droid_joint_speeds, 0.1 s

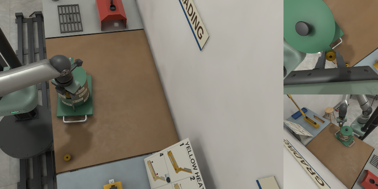R joints -5 46 93 114 133 -75 -25, 184 396 214, 0 0 -100, 66 75 0, 29. Torso joints 505. Base. Camera 684 480 1149, -42 22 -88, 23 96 13

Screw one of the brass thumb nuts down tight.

[-0.03, -0.53, -0.39, 0.00, 0.46, 0.37, 1.82, 0.99, 0.000, 0.000, 0.000, 0.00]
